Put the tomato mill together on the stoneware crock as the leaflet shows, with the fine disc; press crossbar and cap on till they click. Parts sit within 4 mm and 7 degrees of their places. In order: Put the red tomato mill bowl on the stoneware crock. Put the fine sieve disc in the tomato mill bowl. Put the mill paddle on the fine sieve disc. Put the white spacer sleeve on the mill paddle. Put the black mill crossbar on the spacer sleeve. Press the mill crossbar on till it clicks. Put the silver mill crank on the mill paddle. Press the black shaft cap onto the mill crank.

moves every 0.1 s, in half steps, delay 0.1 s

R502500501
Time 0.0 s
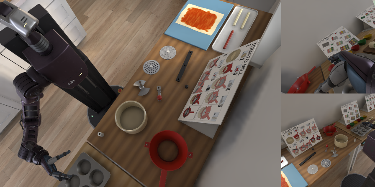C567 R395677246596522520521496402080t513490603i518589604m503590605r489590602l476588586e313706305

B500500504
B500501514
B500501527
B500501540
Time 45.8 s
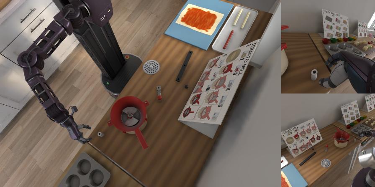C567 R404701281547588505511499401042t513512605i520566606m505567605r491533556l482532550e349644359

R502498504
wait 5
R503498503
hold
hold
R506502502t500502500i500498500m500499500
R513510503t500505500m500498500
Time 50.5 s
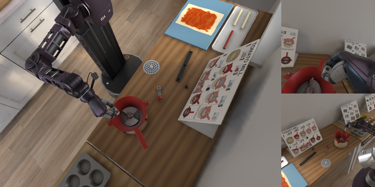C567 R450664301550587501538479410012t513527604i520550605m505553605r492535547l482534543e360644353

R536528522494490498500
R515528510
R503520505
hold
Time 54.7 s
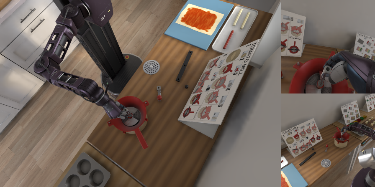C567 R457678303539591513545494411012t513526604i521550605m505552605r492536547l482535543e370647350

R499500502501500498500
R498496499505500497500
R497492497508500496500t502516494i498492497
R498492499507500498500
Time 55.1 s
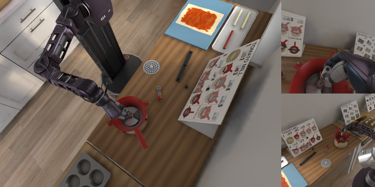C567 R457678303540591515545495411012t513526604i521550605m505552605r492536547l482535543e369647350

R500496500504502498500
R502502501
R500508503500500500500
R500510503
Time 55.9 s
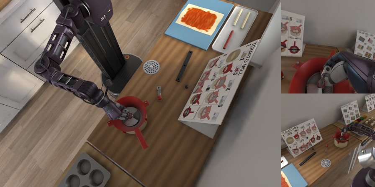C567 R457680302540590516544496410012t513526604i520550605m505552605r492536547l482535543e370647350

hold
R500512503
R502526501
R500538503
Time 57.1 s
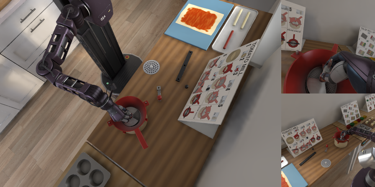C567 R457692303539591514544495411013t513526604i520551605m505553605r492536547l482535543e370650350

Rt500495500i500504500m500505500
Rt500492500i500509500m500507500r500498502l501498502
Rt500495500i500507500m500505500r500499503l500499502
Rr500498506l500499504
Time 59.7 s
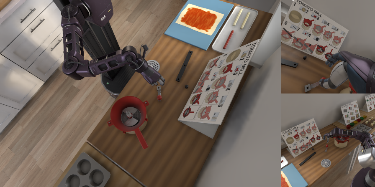C567 R498681344517598510572494431043t512511604i520567605m505568605r492534556l482533550e403649348

R580530582492482509500
R579534580492482509500
R579534580492482509500
R579534578491482508500
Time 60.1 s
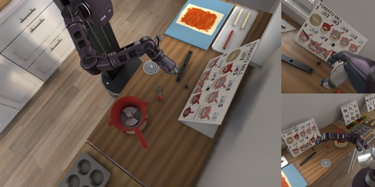C567 R514688360509599506581496441043t512511604i520567605m505568605r492534556l482533550e423650353

R575536575491484508500e585506554
R569536570492486506500
R558536561493486505500
R546540548496490505500
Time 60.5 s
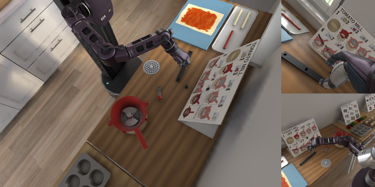C567 R529696375503600501587498451043t512511604i520567605m505568605r492534556l482533550e441652365

R529538531497494503500
R513534516
R502524504
hold
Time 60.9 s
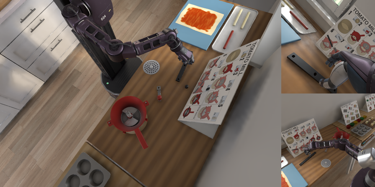C567 R535704380500600500589500455043t512511604i520567605m505568605r492534556l482533550e448656372

R499500502
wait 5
R497500503
hold
hold
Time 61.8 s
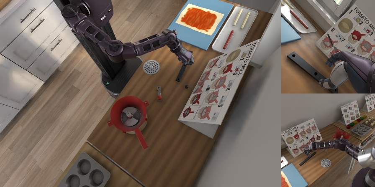C567 R535704380501600500589499455043t512511604i520567605m505568605r492534556l482533550e448657372

hold
R502510504t501503500i499499500m500499500
R504524508499498502500t501508499i499496500m500496499r500500498l500500499
R505540509t500503500i500499500m500499500r500499500
R506546508t500507500i500496500m500496500r500500499
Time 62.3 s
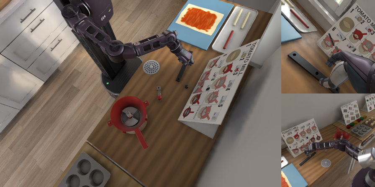C567 R535708381500600500589500455037t513516604i520565605m505566605r492534555l482533550e448660374

R503542505t500498501i500500501m500499501r500500501
R501534506l500500501
R499524502i500501500m500501500
R499516502t500505500i500493500m500494500
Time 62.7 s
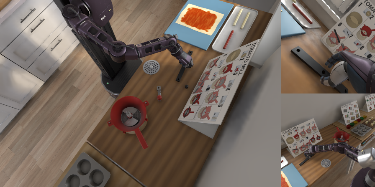C567 R536716381500600499589500455036t513515605i520565606m505564606r492534556l482533550e449664376

R500508503t500505500m500495500e502498501
R500504503t500505500i500494500m500495500
Rt500505500i500493500m500494500
Ri500493500
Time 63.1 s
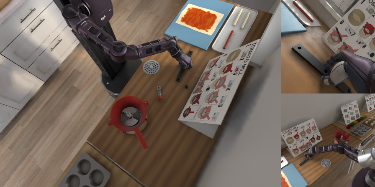C567 R536718381500600499589500455026t513520605i520559606m505559605r492534556l482533550e449664376

Rt500505500i500492500m500494500
Rt500503499i500496499m500498499
Rt500509498i499494498m500497498r500500498l500500499
Rt501515495i499493497m499495497l501500498
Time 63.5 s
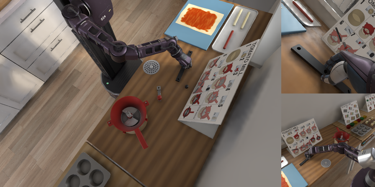C567 R536718381500600499589500455021t513521605i520555606m506555606r492534556l482533550e449663376

Rt501516495i499492497m499494497r500500497
Ri499491497m500493497l501500498
Ri499490497m500493498r500500498l500500498
Rr500500498l500500498
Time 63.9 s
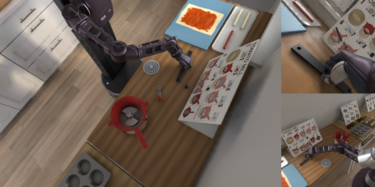C567 R536718381500600499589500455019t513523604i520555606m505555605r492534553l483533548e449664376

Rt502515496r500500498l500500498
R496492502
R492476501r500500498l500500498
R478454498500502500500
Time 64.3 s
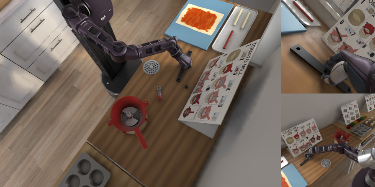C567 R535718381500600499589500455019t513523604i521554606m505555605r492534551l483533546e449663376

R457438493500506500500r500500498l500501498
R438426488500510500500
R429422486500512500500e448448444
R426420486500512500500r499501499l500501499e450424448
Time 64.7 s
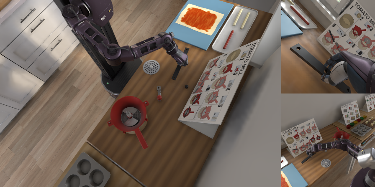C567 R528706379500600499588499452019t513523604i521554606m505555605r492534549l482533544e443658367

R426420486500512500500e449406452
R425420485500512500500e447400464
R423420486500512503500e440396472
R423420486500512503500t503515496r500501499l500501500e442398483
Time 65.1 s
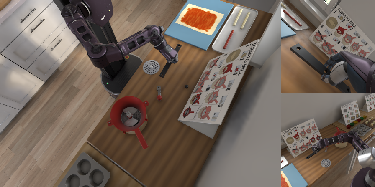C567 R511689375501600499583498444019t513523604i521554606m505555605r491534548l482534543e429636356

R426420486500512503500e437396492
R432426488500510500500e439408499
R441438490500508500500e444422505
R455452492500508503500e455440507
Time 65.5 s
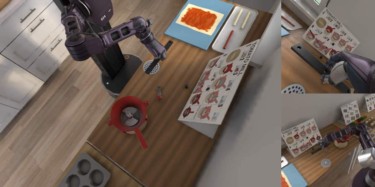C567 R497675372501600499579498438019t513522604i521554606m505554605r491535547l482535543e419621355

R468464495500506503500e468460507
R483478499e481476505
hold
R499496502
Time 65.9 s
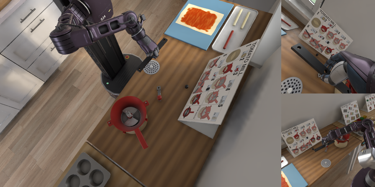C567 R490668371501600499576499435019t514522604i521554606m505554605r492535547l482535543e412612356

hold
hold
B503498496
B510494484
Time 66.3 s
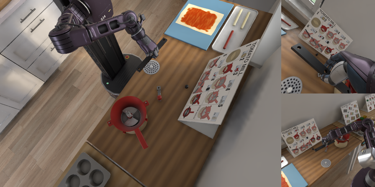C567 R490667371500600499576499435019t514522604i521554606m505554605r492535547l482535543e412612357

B520487468
B530480453
B538474442
B543471434
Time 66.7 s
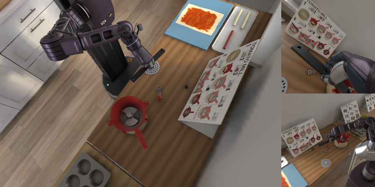C567 R483667351500600498569499427019t514522604i521554606m505554605r492535547l482535543e405612347

B544470432
B542471434
B537475441
B531480452
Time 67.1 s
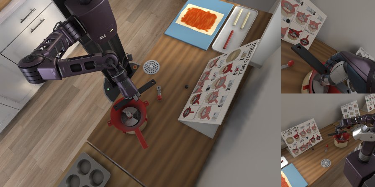C567 R466668314500600499553499415019t514522604i521554606m505554605r492535547l482535543e389612327

B522486467
B511493483
hold
hold
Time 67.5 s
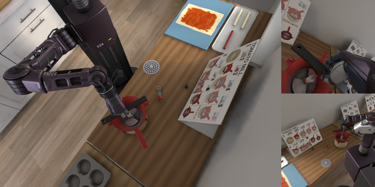C567 R457668301500600499546499411019t514522604i521554606m505554605r492535547l482535543e379611319

hold
hold
hold
hold
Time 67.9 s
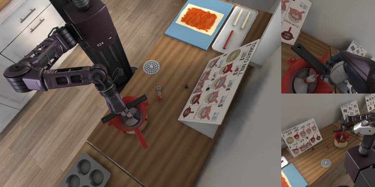C567 R457667302500600499546499411019t514522604i521554606m505554605r492535547l482535543e379612319

hold
R502512507
R504526508500498500500
R502530507
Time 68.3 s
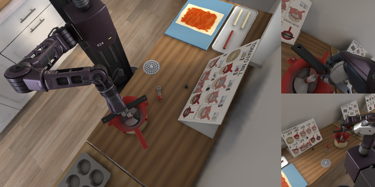C567 R457670302500600499546499411019t514522604i521554606m505554605r492535547l482535543e379613318

R501526506
hold
R502504504
hold
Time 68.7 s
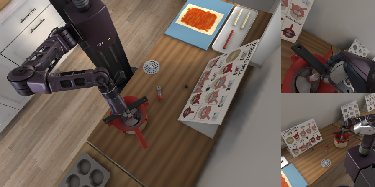C567 R457674303500600499547499412019t514522604i521554606m505554605r492535547l482535543e380615317

hold
Rt501516496i497490498r500501500
hold
hold
hold
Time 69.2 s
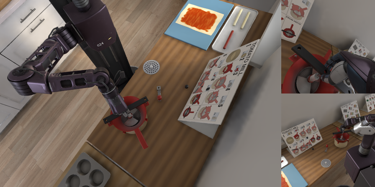C567 R457674303500600499547499412019t513522605i519554606m505554605r492536547l482535543e380615317

hold
R498500499499500502500
R497502497500500503500
R498506499500500503500
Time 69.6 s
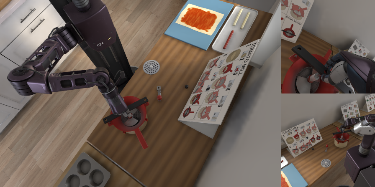C567 R457674302499600499547499412019t513522605i519554606m505554605r492536547l482535543e380615317

R499510502
R500512503
R500510503
R502508504
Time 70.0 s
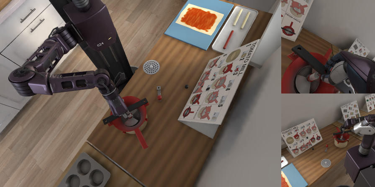C567 R457676302498600499547500412019t513522605i519554606m505554605r492536547l482535543e380616317

R502508504
R500510503
R502510501
R502510501t500515495i499491497m500494498
